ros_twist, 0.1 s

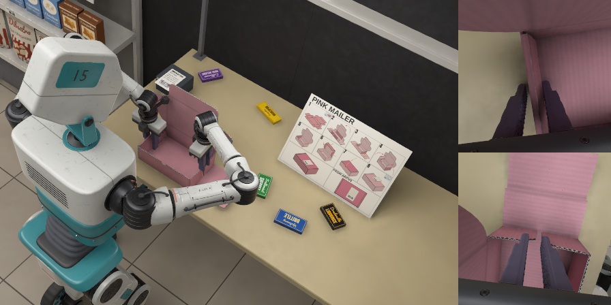R 482 -135 77, 9 1 -100, -99 -8 -9, 20. L 458 108 16, 9 0 -100, 8 -100 1, 26. Base. Camera -507 -813 1635, 55 32 -77, 62 -78 11

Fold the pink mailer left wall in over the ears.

right_twist: {linear: {x: 0.000, y: 0.000, z: 0.000}, angular: {x: 0.00, y: 0.00, z: 0.00}}
right_gripper: {position: 0.021}
left_twist: {linear: {x: -0.001, y: -0.003, z: 0.047}, angular: {x: 0.00, y: 0.00, z: 0.00}}
left_gripper: {position: 0.026}
cmd_vel: {linear: {x: 0.000, y: 0.000}, angular: {z: 0.00}}
